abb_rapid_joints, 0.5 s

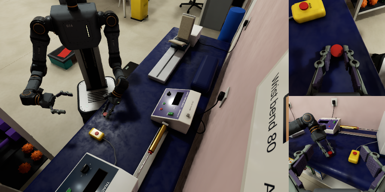R joints 10 22 96 103 -70 111, 545 -115 803, 34 94 -7, 94 -34 -5, 106. L joints 13 -3 95 33 -86 -58, 556 69 645, 31 -59 -75, -88 -47 0, 27. Torso joints 505. Camera 1199 115 1561, -61 20 -77, 27 96 3
T_ROB_R: MoveAbsJ [10.1,22.4,95.8,102.6,-69.9,110.9], vmax, fine, tool0;
T_ROB_R: g_MoveTo 105.9;
T_ROB_L: MoveAbsJ [13.2,-2.7,94.9,33.4,-86.2,-57.7], vmax, fine, tool0;
T_ROB_L: g_MoveTo 27.2;
Set_torso [504.5];

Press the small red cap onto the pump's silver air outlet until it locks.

T_ROB_L: MoveAbsJ [14.3,-2.2,97.6,33.6,-89.0,-55.2], vmax, fine, tool0;
T_ROB_L: g_MoveTo 0.0;
